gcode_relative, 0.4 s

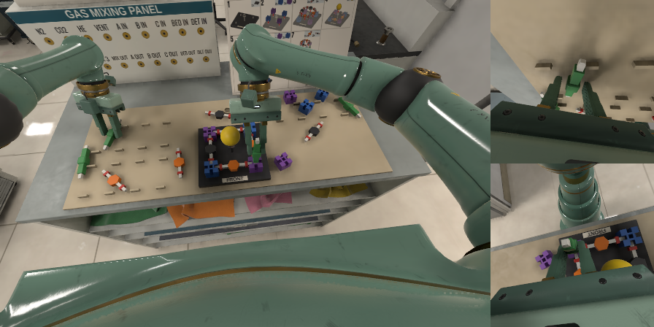R 374 -63 988, -57 1 -82, 1 100 0, 21. L 536 368 908, -40 13 -91, -30 -95 0, 37. Base. Camera 119 -7 1389, 48 -5 -88, -11 -99 0

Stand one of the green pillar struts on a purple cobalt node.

T1 G91 G1 X0.4 Y0.0 Z-5.7 A0.0 B0.0 C0.0 S0.3
T2 G91 G1 X-0.3 Y0.1 Z-0.6
